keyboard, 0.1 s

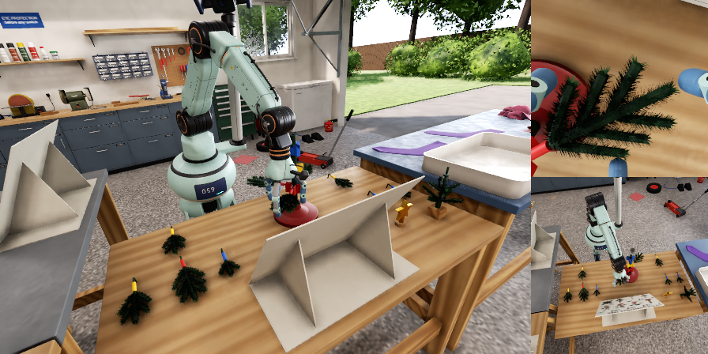R 23 397 639, 1 100 -5, -98 0 -18, 105, tips 0 -62 147, 52 29 147, -52 28 146. Base. Camera 537, -4 43 90, 100 8 0

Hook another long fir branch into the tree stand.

> a1 r11 z10 thumb 0 -3 0 index 3 2 0 middle -4 2 0
